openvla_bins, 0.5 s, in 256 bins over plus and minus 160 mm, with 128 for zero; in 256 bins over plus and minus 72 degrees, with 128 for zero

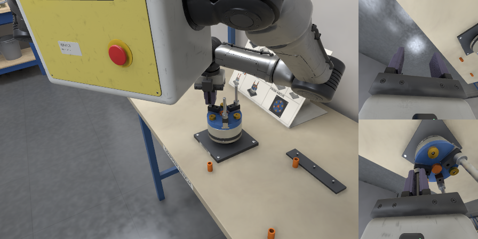R 108 -70 994, 11 81 57, 96 7 -29, 9. L -150 -166 1078, 11 81 58, 88 19 -44, 60. Base. Camera 698, -11 -81 -58

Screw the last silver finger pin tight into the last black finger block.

129 138 132 128 128 128 0 128 128 128 128 128 128 162 128 128 128
